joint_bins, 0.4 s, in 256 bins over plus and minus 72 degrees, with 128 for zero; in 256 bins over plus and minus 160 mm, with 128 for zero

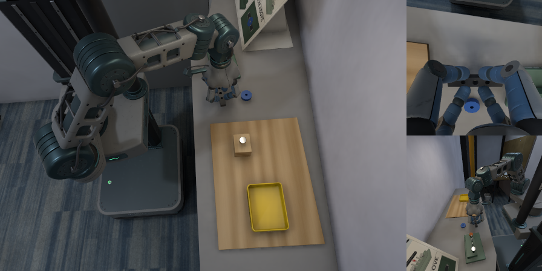R joints -16 -103 39 75 0 67 -23, -10 457 51, 0 0 -100, -79 62 0, 27, tips 0 -23 156, 23 0 157, 0 22 157, -22 0 157. Torso joints 560. Base. Camera 484 412 810, -41 -3 -91, 6 100 -6

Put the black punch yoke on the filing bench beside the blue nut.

129 127 132 131 128 121 128 19 128 128 128 128 128 128 128 128 128 128 128 128 128 128 128 128
